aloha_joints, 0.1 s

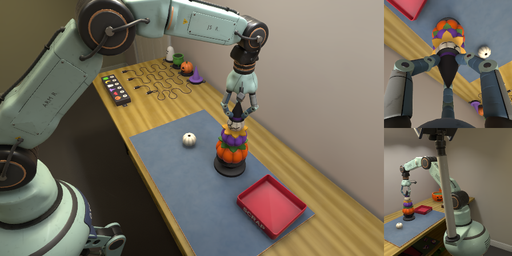R joints 7 34 66 1 72 -115, 586 -77 274, 0 0 -100, -30 95 -1, 30, tips 0 -24 146, 20 11 146, -20 12 146. Torso joints 261. Base. Camera 147 -529 746, 38 65 -66, 86 -51 -1
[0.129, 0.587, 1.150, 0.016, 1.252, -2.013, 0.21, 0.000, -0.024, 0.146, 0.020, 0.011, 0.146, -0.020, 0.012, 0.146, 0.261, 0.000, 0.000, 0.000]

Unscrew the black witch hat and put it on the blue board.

[0.132, 0.588, 1.146, 0.019, 1.254, -2.496, 0.11, 0.000, -0.010, 0.140, 0.001, 0.001, 0.137, -0.001, 0.004, 0.137, 0.261, 0.000, 0.000, 0.000]
